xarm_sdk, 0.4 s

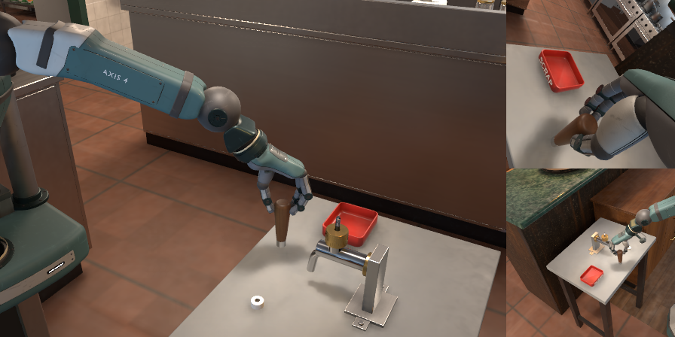R 489 411 957, 1 0 -100, 74 68 0, 25, tips 15 25 124, 24 65 125, 7 65 126. Camera 969 -236 1490, -57 66 -49, 76 65 -1
arm.set_servo_cartesian([488.7, 411.3, 956.8, 179.7, 0.1, 132.5])
arm.set_gripper_position(222)
arm.move_thumb(15.5, 24.8, 124.2)
arm.move_index(23.8, 64.9, 125.3)
arm.move_middle(6.5, 64.9, 125.6)

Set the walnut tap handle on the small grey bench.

arm.set_servo_cartesian([485.4, 412.3, 930.2, 180.0, 0.0, 132.5])
arm.set_gripper_position(93)
arm.move_thumb(16.4, 37.7, 121.2)
arm.move_index(22.9, 59.5, 123.9)
arm.move_middle(6.2, 58.4, 123.4)
